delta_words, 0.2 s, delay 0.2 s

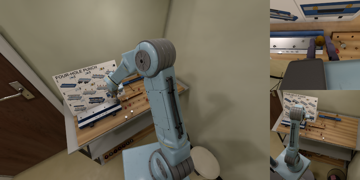R -165 536 474, -21 95 23, 76 1 66, 25. Head -12 45. Camera 642, 0 71 71, 100 0 0

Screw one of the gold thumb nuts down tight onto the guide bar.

R left 81 up 6 near 56 ccw 2 close 25 E500500
